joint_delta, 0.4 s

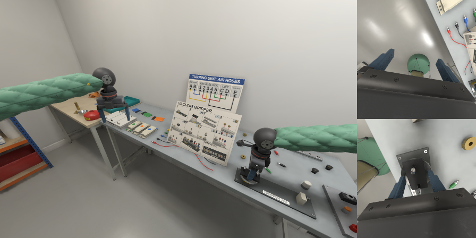R joints -15 104 -1 140 86 -69 4, 462 -425 58, 0 0 -100, 74 -67 0, 58. L joints 99 49 -86 107 -82 98 -121, 743 218 259, 0 0 -100, 0 -100 0, 110. Torso joints 638. Base. Camera 150 -17 573, 86 -14 -50, -16 -99 0

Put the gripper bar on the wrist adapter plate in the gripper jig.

R644558396483588517429492 B500500500
